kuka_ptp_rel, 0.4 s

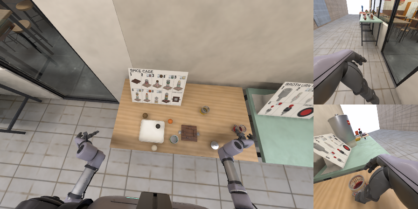R joints -20 27 80 -43 -53 169, 358 -598 88, 72 -30 -62, -38 -92 0, 73, tips 15 3 124, 24 91 126, 5 91 125, -11 40 66, -27 38 60. L joints -41 23 114 -29 -65 145, 258 476 114, 57 6 -82, 24 -97 10, 96, tips 15 12 123, 26 -105 124, 5 -106 125, -16 -106 122, -40 -102 103. Torso joints 591. Base. Camera 216 5 878, 36 3 -93, 9 -100 0

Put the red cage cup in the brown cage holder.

R: PTP_REL {A1 8.61, A2 -1.96, A3 -13.19, A4 -4.55, A5 5.97, A6 2.35}
R: GRIP(72.9)
